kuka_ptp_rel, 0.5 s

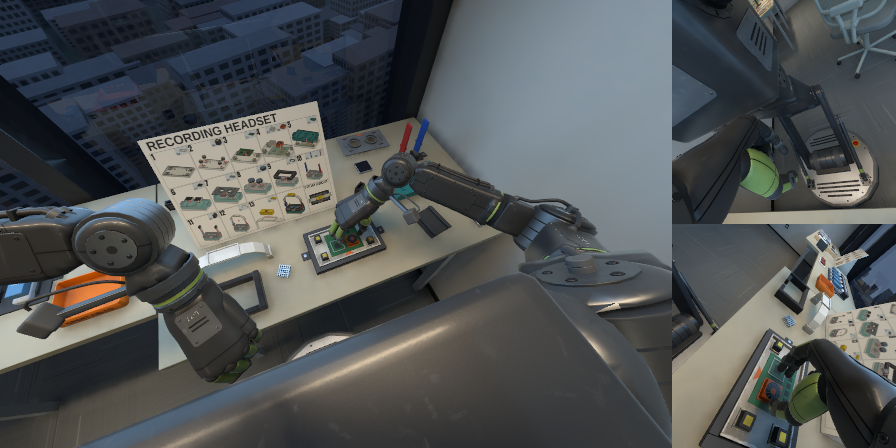R joints 29 51 -45 107 85 -68 -54, 375 -171 53, 1 0 -100, 0 100 0, 39, tips 15 20 125, 24 75 125, 6 74 125, -10 41 60, -22 40 54. L joints 99 43 -104 140 124 -67 -75, 169 111 212, 0 0 -100, 95 33 0, 14, tips 15 -26 124, 15 -67 125, 6 -44 74, -10 -40 66, -22 -39 59. Torso joints 448. Base. Head -20 58. Camera 87 -24 622, 50 -18 -85, -34 -94 0

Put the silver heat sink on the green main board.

R: PTP_REL {A1 2.55, A2 -13.93, A3 -6.32, A4 10.94, A5 -26.44, A6 -1.26, A7 38.96}
R: GRIP(41.9)
R: SET_index({index_x 0.1, index_y -1.6, index_z -0.8})
R: SET_ring({ring_x 0.2, ring_y -1.1, ring_z 6.7})
R: SET_little({little_x 0.6, little_y -1.5, little_z 4.4})
L: GRIP(14.4)
